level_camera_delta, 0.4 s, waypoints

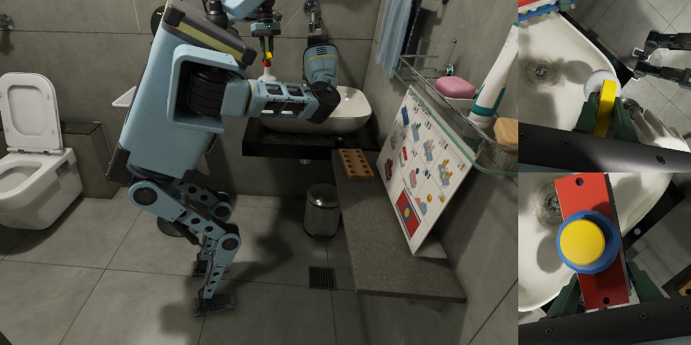R 239 451 1205, 15 97 20, 82 0 -58, 64. L 37 328 1335, 9 96 -25, -93 -1 -38, 21. Base. Camera 603, 0 57 82, 100 -1 0

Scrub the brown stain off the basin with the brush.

R512498471501508500490 L499499500500500500479 B501497535
